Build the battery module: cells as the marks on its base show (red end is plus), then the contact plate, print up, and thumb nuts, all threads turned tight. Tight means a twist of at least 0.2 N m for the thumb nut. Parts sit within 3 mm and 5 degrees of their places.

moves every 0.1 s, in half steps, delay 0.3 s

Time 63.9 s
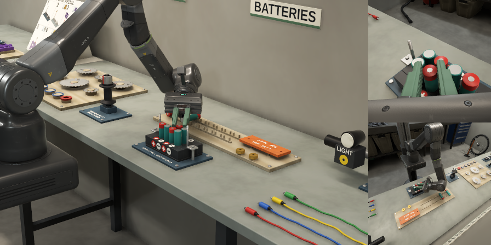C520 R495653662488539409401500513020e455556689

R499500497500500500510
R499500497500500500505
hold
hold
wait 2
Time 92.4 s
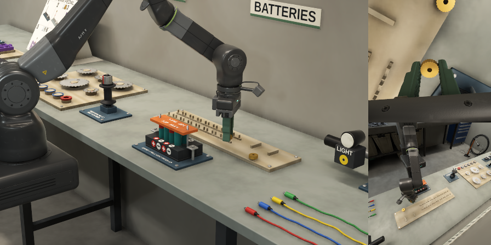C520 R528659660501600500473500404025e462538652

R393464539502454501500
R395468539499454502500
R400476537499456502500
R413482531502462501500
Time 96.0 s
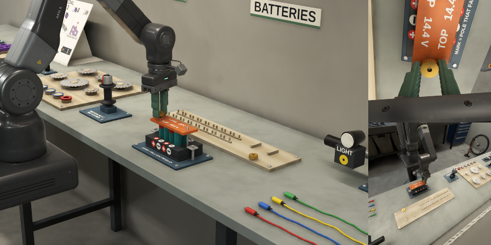C520 R481649677501600500423501436025e428517657

R499500497500618500500
R499500497500618500500
R499500497500616500500
R499500497500616500500
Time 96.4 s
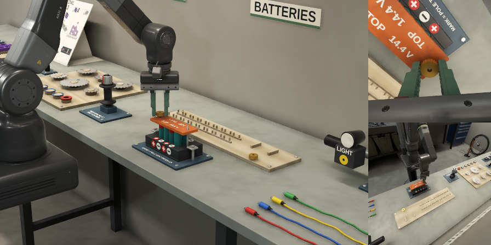C520 R481649677500600500400500508025e428517656

R499502497500616500500
R497502497500616500500
R497502497500618500500
R497502497500618500500
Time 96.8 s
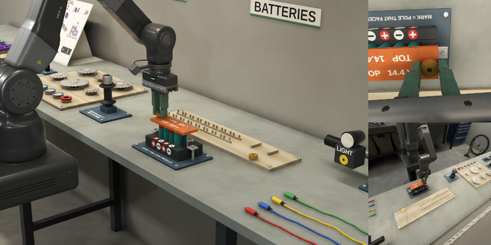C520 R481649677500600500444500583025e428517657

R497502497500616500500
R499502497500616500500
R498502499500616500500
R498502499501616498500
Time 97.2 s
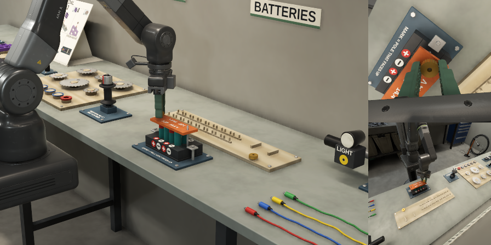C520 R481649677500600500529500596025e428517657

R498502499501618498500
R498502499502618501500
R498502499502616501500
R498502499501612498500
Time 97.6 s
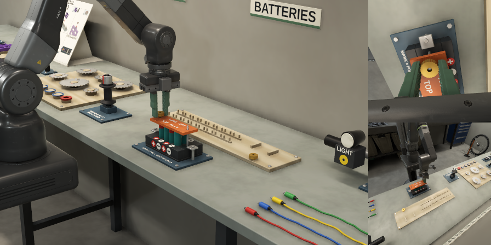C520 R481649677501600500592500538025e428517657

R498502499500592500500
R498502499500566500510
R498502499500536500509
hold
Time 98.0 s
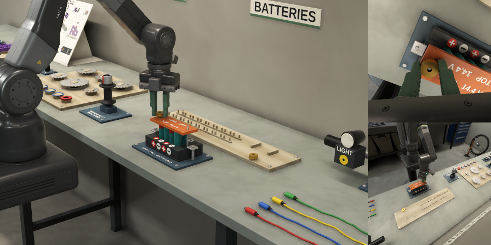C520 R481649677500600500590500456024e428517657

hold
hold
hold
hold
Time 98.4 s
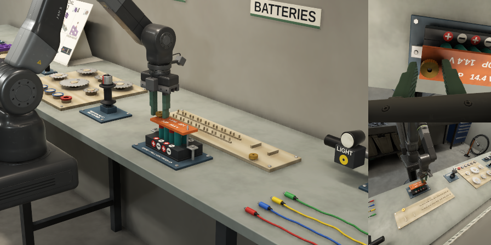C520 R481650677500600500577500436034e428517657

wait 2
R499498497500468500500
R499498497500432500500
R498498499501408498500
R498496499500392500500
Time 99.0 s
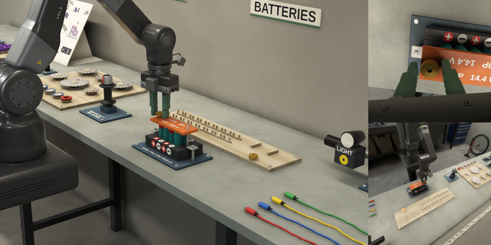C520 R481650677500600500580500439033e428517657

R498496499500384500500
R500498500500384500500
R499500497500384500500
R498498499500384500500
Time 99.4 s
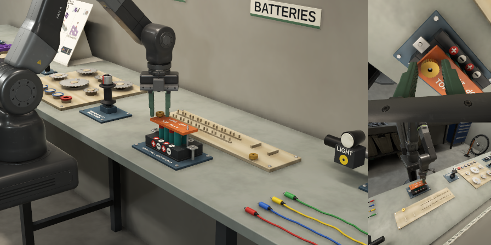C520 R481649677500600500600500509033e428517657

R498498499500384500500
R498498499498382499500
R499500497498382499500
R498500499500384500500
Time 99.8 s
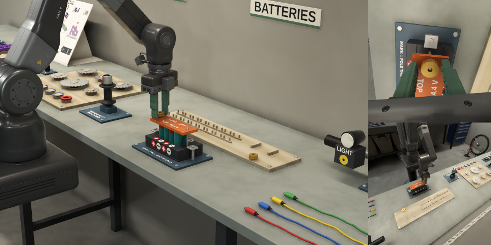C520 R481649677500600501557499582033e428517656

R498500499500384500500
R498498499500384500500
R498498499500384500500
R501498498500384500500
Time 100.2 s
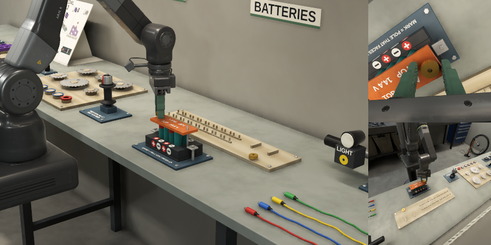C520 R481649677500600500471500596033e428517657

R501498498500382500500
R498500499500382500500
R498500499498384499500
R498498499498384499500
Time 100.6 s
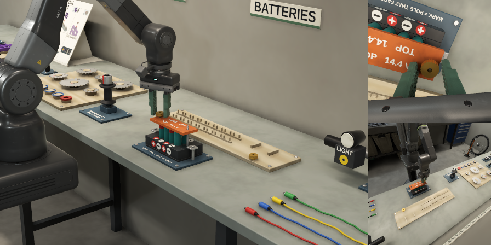C520 R481649677500600501408500538033e428517656

R498498499500384500500
R498498499500384500500
R499500497500384500500
R498500499500382500500
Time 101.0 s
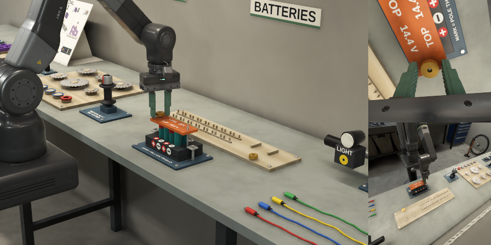C520 R481649677500600500412500452033e428517657

R498498499500382500500
R498498499500388500500
R499498497500408500500
R499500497500434500477
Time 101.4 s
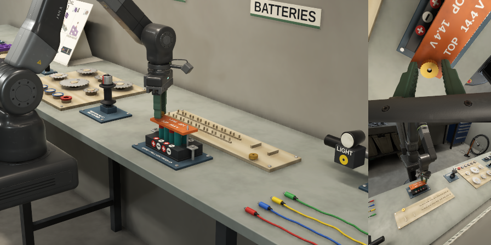C520 R481649677500600500482500402033e428517657

R498500499500466500500
hold
R498498499501498498500
hold
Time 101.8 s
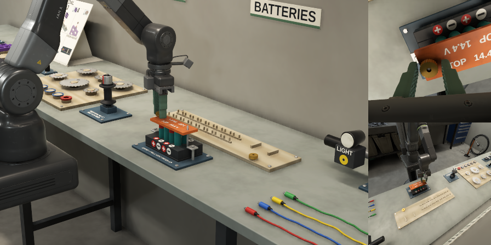C520 R481649677500600500542500409033e428517657

R499498497500500500500
hold
hold
R499498497500530500500
R499498497500564500500
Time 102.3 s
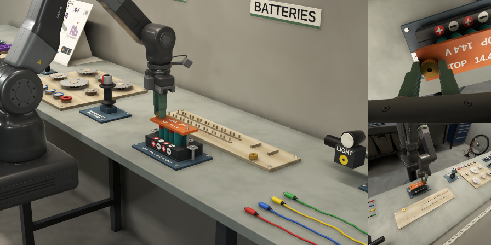C520 R481649677500600500544500410025e428517657

R499498497500588500500
R499498497500602500500
R499498497500606500500
R499498497500608500500
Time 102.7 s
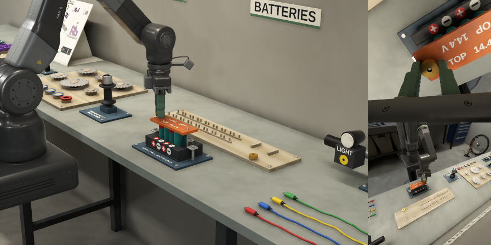C520 R481649677500600500513500401025e428517657

R499498497501608498500
R499498497501608498500
R499498497502610501500
R499498497503610499500
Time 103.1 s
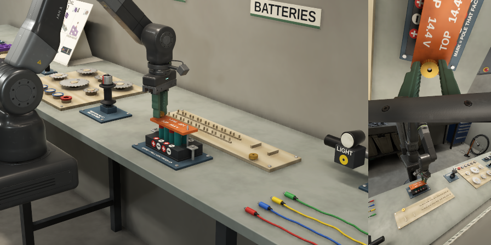C520 R481649677500600500437500422025e428517657

R499498497501608498500
R499498497500608500500
R499498497500608500500
R499498497500608500500
